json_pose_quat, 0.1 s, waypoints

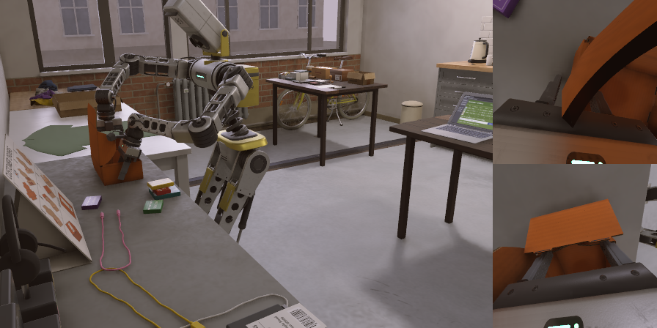R 491 -104 83, 2 1 -100, -100 0 -2, 90. L 503 122 36, 41 -7 -91, 0 -100 8, 50. Base. Camera 771 1696 563, -43 -85 -31, -89 46 -2
{"right": {"position": [0.491, -0.104, 0.083], "rotation": [0.009, -0.707, 0.708, -0.005], "gripper": 0.090}, "left": {"position": [0.503, 0.122, 0.036], "rotation": [0.037, 0.977, 0.006, 0.210], "gripper": 0.050}, "base": [0.000, 0.000, 0.000]}

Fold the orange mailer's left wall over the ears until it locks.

{"right": {"position": [0.488, -0.105, 0.068], "rotation": [0.001, -0.706, 0.708, -0.001]}, "left": {"position": [0.504, 0.121, 0.032], "rotation": [0.011, 0.972, -0.001, 0.233], "gripper": 0.010}}
